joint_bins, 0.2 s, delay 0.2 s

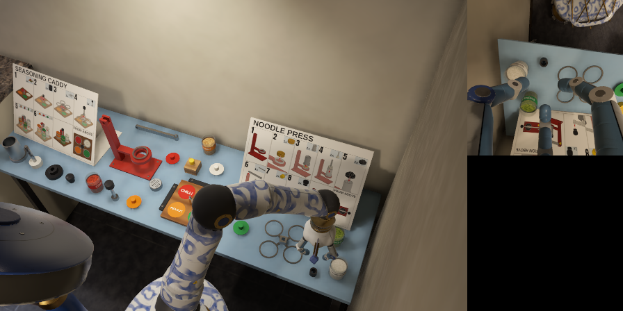R joints 34 22 -23 107 11 53 -114, 318 -345 940, 0 0 -100, 62 78 0, 44, tips 0 -33 147, 25 14 147, -25 14 147. Torso joints 497. Base. Camera -314 -253 2195, 60 13 -79, 14 -99 -5

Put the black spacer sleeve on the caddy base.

130 134 130 131 131 120 125 65 128 126 128 128 128 128 128 128 128 128 128 128 128
